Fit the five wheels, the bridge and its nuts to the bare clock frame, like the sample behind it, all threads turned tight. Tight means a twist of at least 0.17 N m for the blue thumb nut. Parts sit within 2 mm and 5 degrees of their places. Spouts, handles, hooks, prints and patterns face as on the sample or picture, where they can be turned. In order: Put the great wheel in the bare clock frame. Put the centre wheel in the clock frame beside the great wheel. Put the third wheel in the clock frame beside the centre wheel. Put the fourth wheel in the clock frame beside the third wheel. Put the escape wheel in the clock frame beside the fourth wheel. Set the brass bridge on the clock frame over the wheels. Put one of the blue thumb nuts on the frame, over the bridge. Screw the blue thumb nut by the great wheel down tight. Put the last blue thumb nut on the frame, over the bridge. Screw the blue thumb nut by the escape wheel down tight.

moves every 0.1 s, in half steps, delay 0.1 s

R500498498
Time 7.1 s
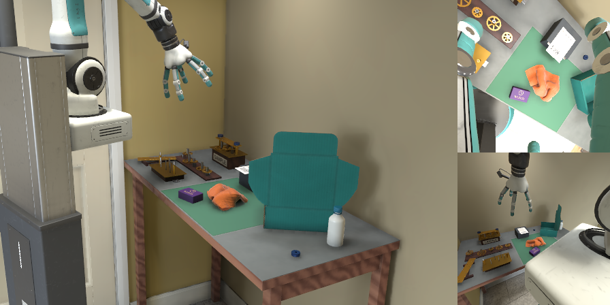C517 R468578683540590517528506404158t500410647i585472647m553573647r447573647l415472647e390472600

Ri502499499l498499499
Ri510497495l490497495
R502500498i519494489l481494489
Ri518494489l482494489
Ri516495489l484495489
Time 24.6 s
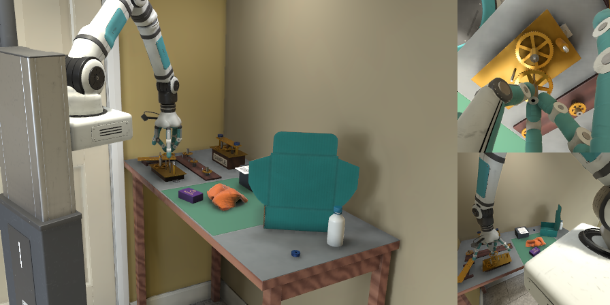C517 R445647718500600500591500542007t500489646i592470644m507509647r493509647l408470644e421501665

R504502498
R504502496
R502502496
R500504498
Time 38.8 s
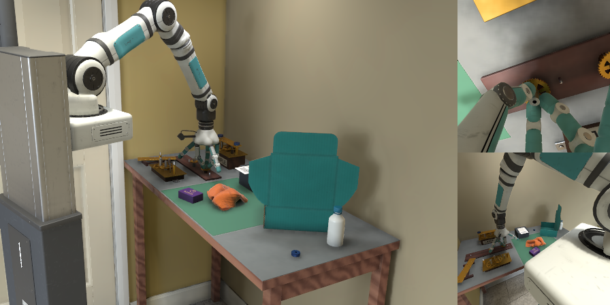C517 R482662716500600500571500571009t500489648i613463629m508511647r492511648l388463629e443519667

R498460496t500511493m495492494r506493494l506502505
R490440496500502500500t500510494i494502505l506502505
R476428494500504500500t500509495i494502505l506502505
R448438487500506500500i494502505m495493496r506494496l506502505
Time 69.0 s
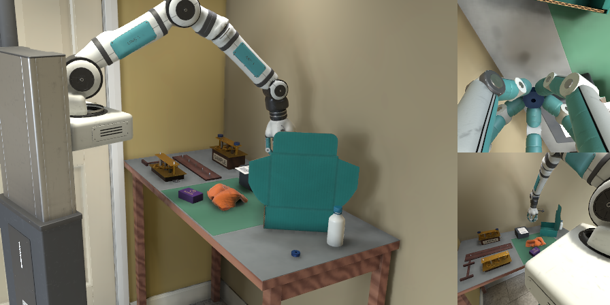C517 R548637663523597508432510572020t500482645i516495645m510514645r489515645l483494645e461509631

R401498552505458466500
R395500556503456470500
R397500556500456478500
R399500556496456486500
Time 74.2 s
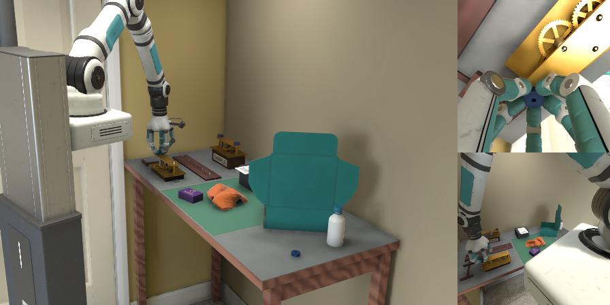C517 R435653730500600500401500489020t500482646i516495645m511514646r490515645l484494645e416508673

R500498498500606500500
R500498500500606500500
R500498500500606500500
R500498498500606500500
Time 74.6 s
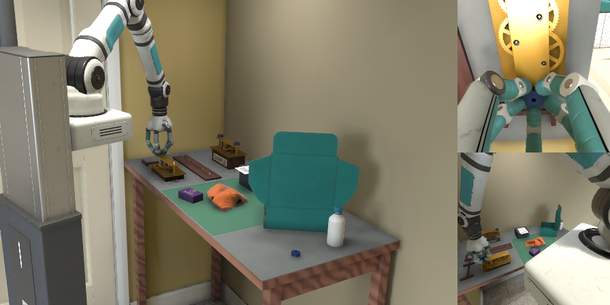C517 R435653730500600500423500564020t500482646i516494645m511514646r490515645l484494645e416508673

R500498498500606500500
R500498498502604500500
R500496498502604500500
R500496498500606500500
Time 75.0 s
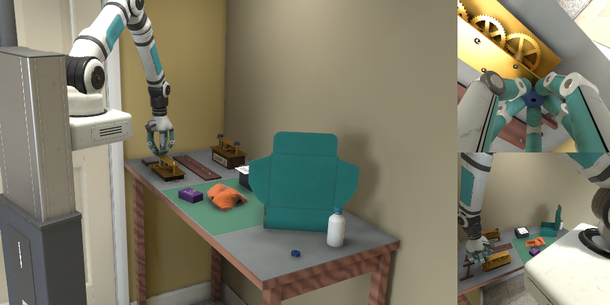C517 R435653730500600500491500600020t500482646i516494645m511514646r490515646l484494645e416508673

R500498498500606500500
R500498498500606500500
R500496498500606500500
R500498498500606500500
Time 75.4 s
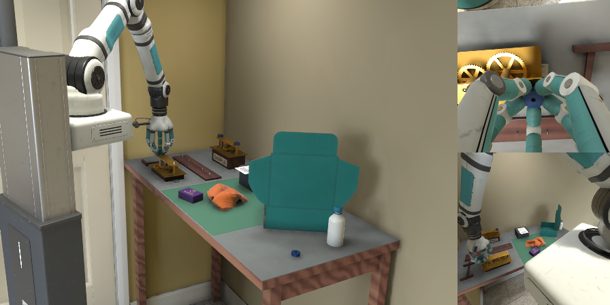C517 R435653730500600500565500576020t500482646i516494645m511514646r490515646l484494645e416508673

R500498498500604500500
R500496498500604500500
R500496498500606500500
R500498498502606500500
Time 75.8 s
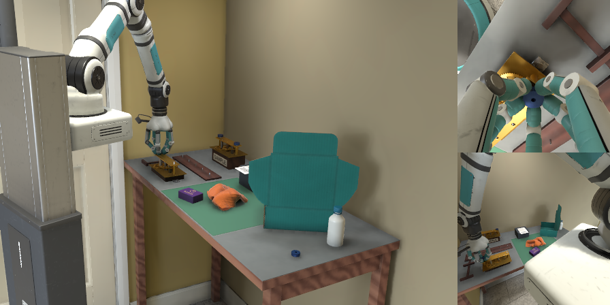C517 R435653730500600499600500507020t500482646i516494645m511514646r490515646l483494645e416508673

R500498498502606500500
R500496498500606500500
R500496498500606500500
R500496498500604500500
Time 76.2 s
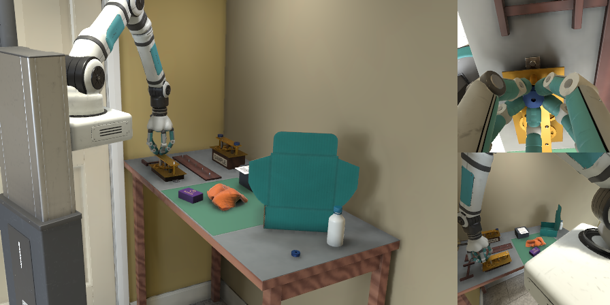C517 R435653730500600500575500434020t500482646i516495645m511514646r489515646l483494645e416508673

R500496498500604500500
R500496498500606500500
R500496498500592500500
R500496498500570498500
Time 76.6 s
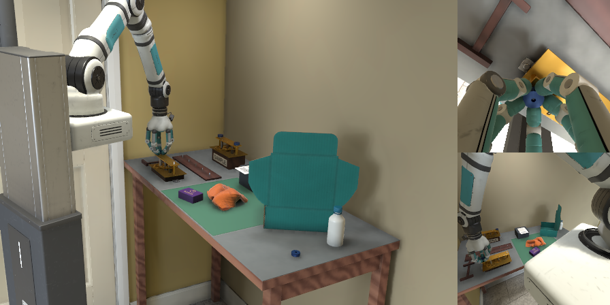C517 R435653730500600500510500400020t500482646i516495645m511514646r490515646l483494645e416508673

R500496498500542498500
hold
hold
Ri493504496m495492495r503492496l508501496
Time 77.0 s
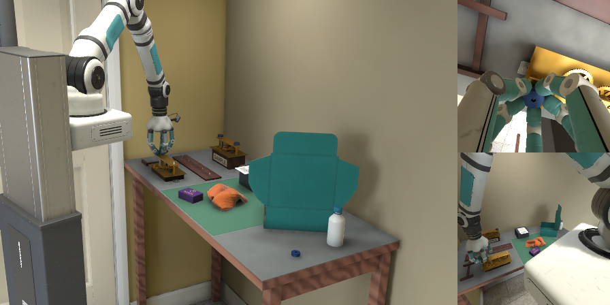C517 R435653730500600500491500400020t500482646i516495645m511514646r490515646l483494645e416508673

Rt500503498i497502498m498496498r501496498l504501498
R500496498500498500500t500499500i500499500m501500500r500501500l499500500
R500496498500494500500
R500496498500476500500t500499500i501500500m501500500r500501500
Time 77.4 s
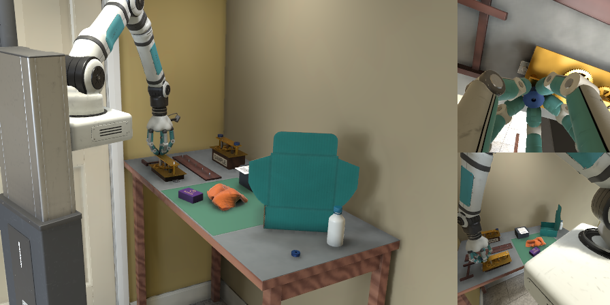C517 R435653730500600500493500400023t500481646i517494646m511515647r489516646l482494646e416508673

R500496498500452500500t500499500i501500500m500500499r499500500l499500500
R498498498500426502500t500498500i502500500m501501500r499501500l498499500
R498498496500406502500t500497500i503499500m502502500r498502500l497499500
R500498496502396500500m502502500
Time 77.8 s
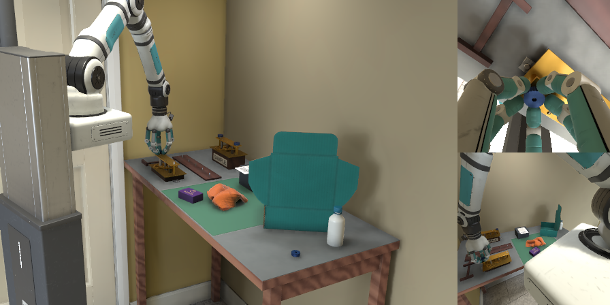C517 R435653730500600499543499410026t500479646i519494646m513517646r488517646l480493646e416508673

R500498498502394500500r499501500l499500500
R500498496500396500500t500499500i502499500m501502500r499501500l499500500
R500498496500396500500t500499500
R500498498500394500500i502499500r499501500l498500500
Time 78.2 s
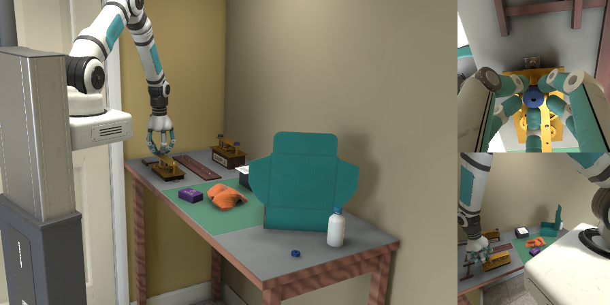C517 R435653730500600500595500468030t500477646i521493646m514519646r486519646l479493646e416508673

R500498498500394500500t500499500i502500501l498500501
R500498496500396500500i501500501
R500498496500396500500
R500498498500394500500
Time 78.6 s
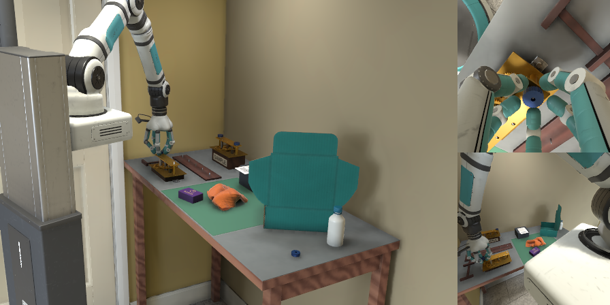C517 R435653730500600500590500545032t500476646i523493647m514519646r486519646l477493647e416508673

R500498498500394500500
R500498498500396500500
R500498496500396500500
R500498496500396500500
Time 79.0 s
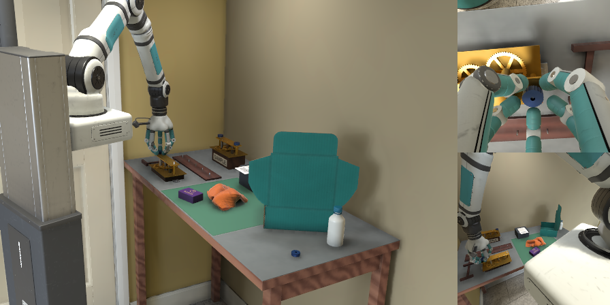C517 R435653730500600500531500595032t500476646i523493647m514519646r486519646l477493647e416508673

R500498498500394500500
R500498498500394500500
R500498498500396500500
R500498498500396500500
